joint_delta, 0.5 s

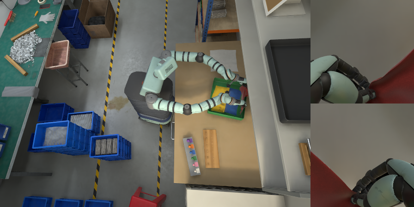R joints 117 34 -83 46 61 -51 74, 859 -85 149, 52 0 -86, 86 0 52, 0, tips 13 33 104, 18 43 103, 4 41 106. L joints 111 34 -67 47 54 -55 69, 860 99 150, 52 0 -86, -86 0 -52, 0, tips 17 -33 103, 18 -44 104, 3 -38 105. Torso joints 95. Base. Camera 503 -727 1592, -22 32 -92, 95 28 -13

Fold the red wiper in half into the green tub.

R483513499538484487532500t504531482i498485492m500487492 L479513501542489482529500t500472485i498518490m502511493 B500500500
